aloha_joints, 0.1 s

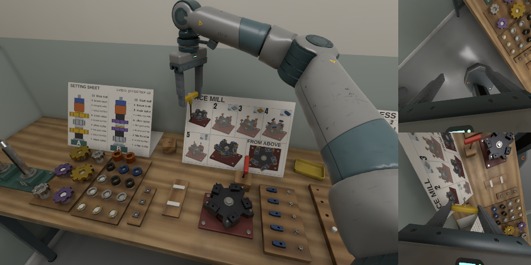R joints 104 32 -88 73 -81 103 15, 706 -245 1107, -1 0 -100, -45 90 1, 77. L joints 113 75 -81 128 -65 111 -98, 391 402 1125, 0 0 -100, 41 -91 0, 128. Torso joints 678. Base. Camera 135 -33 1417, 73 -31 -61, -39 -92 0
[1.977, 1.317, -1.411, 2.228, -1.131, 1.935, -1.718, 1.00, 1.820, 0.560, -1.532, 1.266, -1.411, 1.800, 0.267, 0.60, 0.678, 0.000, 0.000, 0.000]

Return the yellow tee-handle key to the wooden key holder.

[1.978, 1.318, -1.410, 2.228, -1.130, 1.935, -1.719, 1.00, 1.794, 0.410, -1.525, 1.058, -1.454, 1.783, -0.175, 0.52, 0.678, 0.000, 0.000, 0.001]
